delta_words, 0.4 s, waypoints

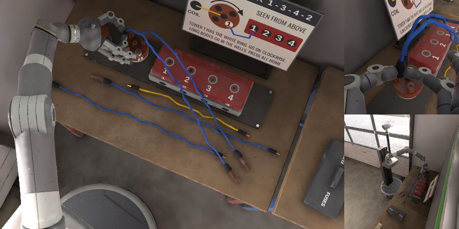R -160 1300 600, 87 45 20, 19 8 -98, 9, tips 0 -19 157, 30 94 176, 0 13 160, -30 94 177. Base. Camera 1507, 0 97 23, 100 0 0

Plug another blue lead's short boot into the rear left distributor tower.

R right 16 down 16 away 19 tipnear 4 cw 2 tipright 9 close 9t500516490i500500500m500474482r500500500
